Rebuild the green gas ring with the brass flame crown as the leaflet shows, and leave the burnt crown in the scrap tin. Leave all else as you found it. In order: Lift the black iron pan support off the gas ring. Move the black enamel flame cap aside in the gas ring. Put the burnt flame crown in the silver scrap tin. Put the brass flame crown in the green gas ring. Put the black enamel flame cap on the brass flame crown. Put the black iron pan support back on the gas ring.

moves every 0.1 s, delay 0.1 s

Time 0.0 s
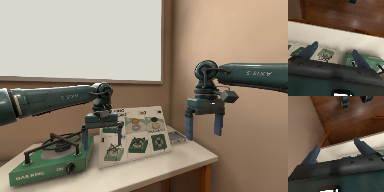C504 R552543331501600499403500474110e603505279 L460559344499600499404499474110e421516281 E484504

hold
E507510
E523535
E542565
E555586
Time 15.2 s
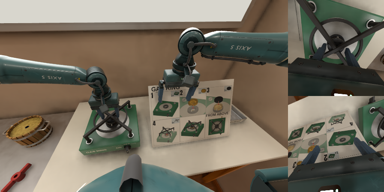C540 R533573325500600500400500492110e602519297 L459600325500600500401500486060e398520289 E495540

hold
hold
R500500500500500500470 L500500500500500500460
L500500500500500500460
L500500500500500500460
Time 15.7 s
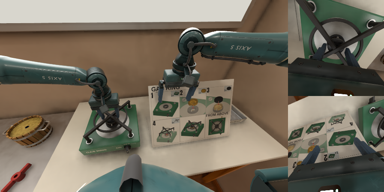C540 R533573325500600500400500492109e602519297 L459600325500600500401500486059e398520289 E495540

L500500500500500500460
L500500500500500500460
hold
R499499500 L500499501
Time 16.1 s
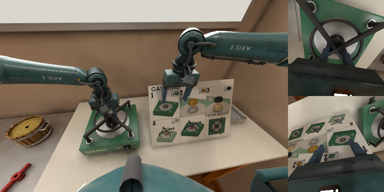C540 R533573325500600500400500492080e602519297 L459600325500600500401500486037e398520289 E495540

R496495500 L500493501
R491490499 L499486501e498491495
R482488497 L493480501
R475489496 L485479500
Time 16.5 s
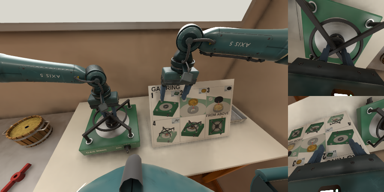C540 R530570324500600500400500492080e601518297 L459597325500600500401500486037e398519288 E495540

R471496495 L470479501
R468504493 L458482503
R462511489 L450484504e472502471
R455516486e462496515 L448486503e474503471
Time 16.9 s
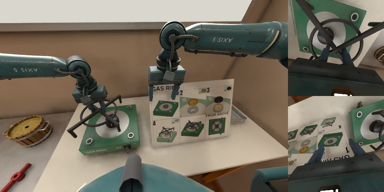C540 R517569322500600500400500492080e591516302 L445590326500600500401500486036e390517280 E495540

R452519485 L447485503e477503471
R452519486 L447486503
R452520488 L447485504
R451520490 L448486503
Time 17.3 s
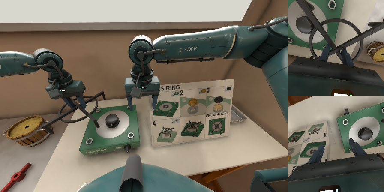C540 R497577317500600500400500492080e574515309 L423585327501600500401501486036e380520268 E495540

R450520495 L451486503501500501500
R450520501 L456487503e492503484
R451520508 L468489503e495501489
R454519514 L480492502e498500495
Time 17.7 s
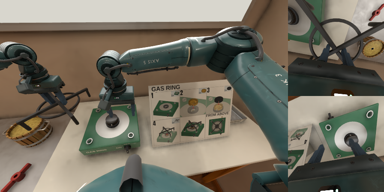C540 R476586316500600500400500492080e553519312 L403581328500600500401500486036e374523259 E495540

R460519519 L492495501e499499498
R468518520 L498496500500500500500
R480516515
R491514508
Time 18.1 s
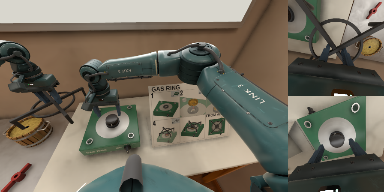C540 R460594323500600499400500492080e535527311 L399580329500600500401500486036e374523258 E495540

R498509503
hold
R501500500
hold
hold
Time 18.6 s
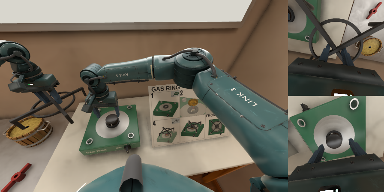C540 R459597324500600500400500492080e532530311 L399580329500600500401500486036e374523258 E495540

hold
hold
hold
R501499499 L501497499
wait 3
R504505501
R507511501
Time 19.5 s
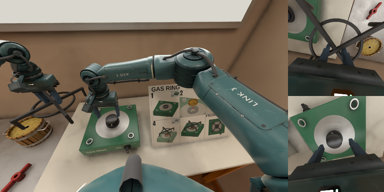C540 R459597324500600500400500492080e532530311 L400580329500600500401500486036e374523258 E495540

R506514501
R503514500
R501511500
R500508500
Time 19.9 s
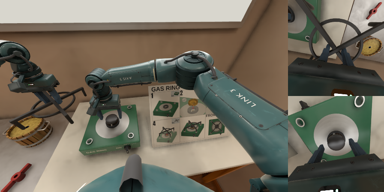C540 R461602324500600500400500492080e534532312 L400580329500600500401500486036e373523258 E495540

R500504500
hold
hold
R500500499500500500460
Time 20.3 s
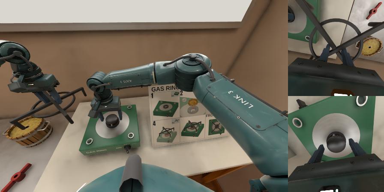C540 R461604324500600500400500492080e533534312 L400580329500600500401500486036e373523258 E495540

R500500499500500500460
R500500500500500500460
R501499500500500500460
R501499500500500500460
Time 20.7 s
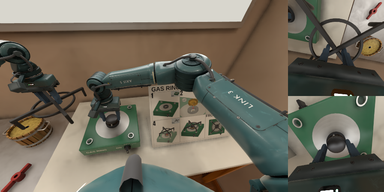C540 R461605324500600500400500492058e533534312 L400580329500600500401500486036e374523258 E495540

R501499500500500500490
R500498500500500500490
R500494499500500500490
R500490498
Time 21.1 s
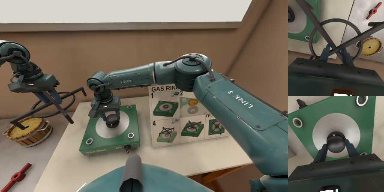C540 R461604324500600500400500492057e533534312 L400580329500600500401500486036e374523258 E495540

R501489493
R503489485
R505493473
R506498463e505488499
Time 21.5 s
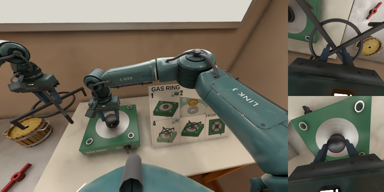C540 R461600320500600500400500492057e534531312 L400580329500600500401500486036e374523258 E495540

R506504461
R506509467
R504517479
R502522491
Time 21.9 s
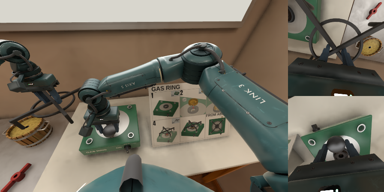C540 R464602306500600500400500492057e536527312 L400580329500600500401500486036e374523258 E495540

R501518497500500500500
R500510499
R500504499
hold
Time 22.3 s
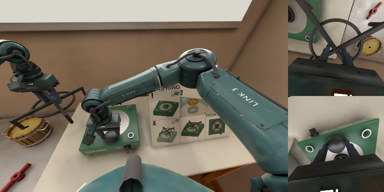C540 R464609304500600500400500492057e535531312 L400580329500600500401500486036e374523258 E495540

hold
R501501500500500500521
hold
hold
hold
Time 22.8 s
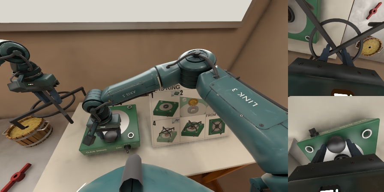C540 R464609304500600500400500492070e535531312 L400580329500600500401500486036e374523258 E495540

hold
hold
R500495500
R500488500
R499483505
